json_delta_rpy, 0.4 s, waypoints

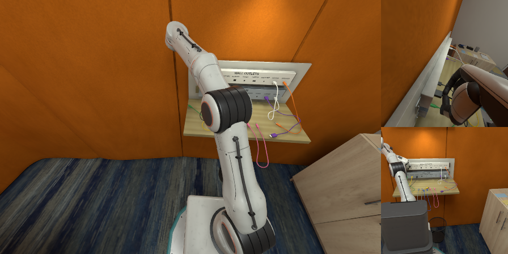R 712 118 1040, 29 -3 -96, -13 -99 0, 0, tips 20 59 154, 26 78 157, 9 63 92, -14 60 82, -30 58 74. Base. Camera 16 162 1418, 67 4 -74, 7 -100 0

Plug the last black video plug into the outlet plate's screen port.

{"arm": {"position": {"x": -4.3, "y": -0.2, "z": -2.0}, "rotation": {"roll": -0.5, "pitch": 0.3, "yaw": 0.5}, "grip": 0.03, "thumb": {"thumb_x": 3.7, "thumb_y": -11.3, "thumb_z": 0.9}, "index": {"index_x": -0.7, "index_y": 6.9, "index_z": -0.7}, "middle": {"middle_x": 0.0, "middle_y": -1.0, "middle_z": 7.0}, "ring": {"ring_x": 0.0, "ring_y": -1.2, "ring_z": 6.4}, "little": {"little_x": 1.0, "little_y": -3.7, "little_z": 7.1}}, "base": {"forward": 1.1, "left": 0.0, "turn_left": 0.0}}
